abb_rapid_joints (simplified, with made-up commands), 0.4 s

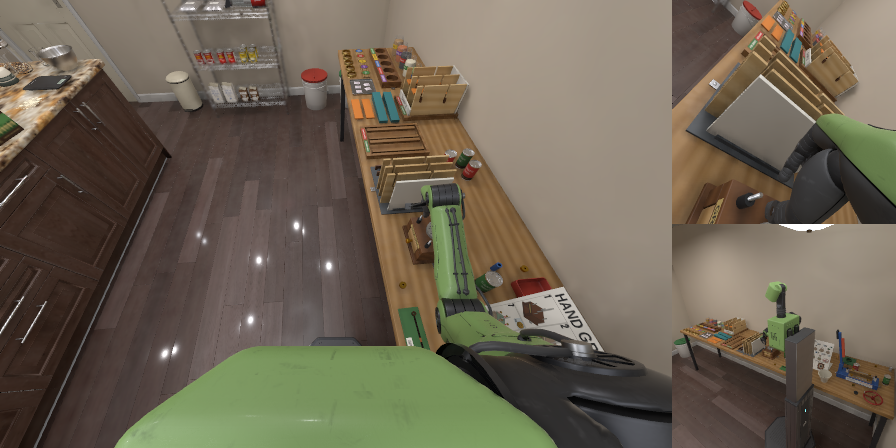R joints 17 16 91 -72 4, 574 -311 170, -2 -22 -98, 99 -14 1, 12, tips 16 28 124, 15 67 126, 7 42 67, -10 42 60. Torso joints 923. Base. Head 0 58. Camera 119 0 803, 53 0 -85, 0 -100 0
MoveAbsJ [17.2,15.8,90.9,-72.2,3.8], v10, fine, tool0;
g_MoveTo 12.2;
Set_thumb [16.2,27.5,124.3];
Set_index [15.5,67.1,125.6];
Set_middle [6.7,42.4,67.3];
Set_ring [-10.0,42.1,59.7];
Set_torso [922.6];
Set_base [0.0,0.0,0.0];
Set_head [0.0,57.9];

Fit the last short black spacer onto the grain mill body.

MoveAbsJ [6.2,13.2,100.7,-70.7,6.8], v200, fine, tool0;
g_MoveTo 13.7;
Set_thumb [15.5,26.1,124.3];
Set_index [15.5,67.4,125.6];
Set_middle [6.2,42.8,73.3];
Set_ring [-10.0,40.7,66.0];
